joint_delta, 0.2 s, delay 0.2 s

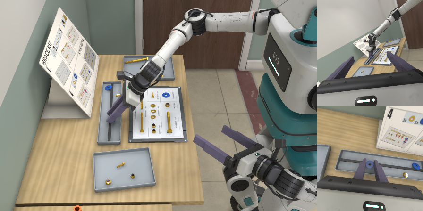R joints 81 25 -97 77 -130 60 68, 679 -140 29, 58 -2 -81, -4 -100 0, 30. L joints -27 24 27 142 100 -57 110, 364 163 214, 60 -80 -7, -77 -55 -33, 128. Torso joints 331. Camera 619 926 1017, -9 -75 -66, -100 10 2

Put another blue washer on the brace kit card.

R510500504503512513492471
